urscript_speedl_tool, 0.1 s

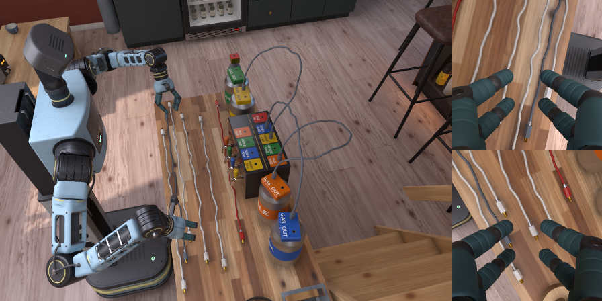R -157 1026 517, 30 90 32, 94 -22 -26, 28, tips 19 -22 131, 19 22 131, -19 22 131, -19 -21 131. L -269 1050 1106, 17 90 -39, -91 -1 -41, 27, tips 18 22 131, 19 -22 131, -19 -22 132, -19 22 131. Base. Camera 1206, -2 77 64, 100 3 0

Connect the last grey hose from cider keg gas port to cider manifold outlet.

speedl(in_tool([-0.013, -0.079, 0.184, 0.58, -0.63, -0.79]), a=5) # right
rq_move(190) # right
set_thumb([0.000, 0.000, 0.000]) # right
set_index([0.000, 0.000, 0.000]) # right
set_middle([0.000, 0.000, 0.000]) # right
set_ring([0.000, 0.000, 0.000]) # right
speedl(in_tool([-0.188, 0.042, 0.099, -0.05, -0.80, 0.42]), a=5) # left
rq_move(191) # left
set_thumb([0.000, 0.000, 0.000]) # left
set_index([0.000, 0.000, 0.000]) # left
set_middle([0.000, 0.000, 0.000]) # left
set_ring([0.000, 0.000, 0.000]) # left
set_base([0.000, 0.000, 0.00])
